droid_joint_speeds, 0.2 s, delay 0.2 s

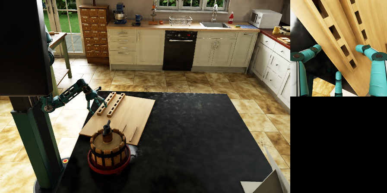R joints -26 -14 137 24 -97 97, 335 130 30, 46 -9 -89, 28 -93 24, 105, tips 0 -60 152, 52 30 152, -54 31 152. Torso joints 764. Base. Camera 753 -1160 952, -5 85 -53, 100 7 2

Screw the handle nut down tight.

[0.15, 0.14, -0.21, -0.09, 0.18, -0.31, 0.30, 0.000, 0.000, 0.000, 0.000, 0.000, 0.000, 0.000, 0.000, 0.000, 0.000, 0.000, 0.000, 0.00]
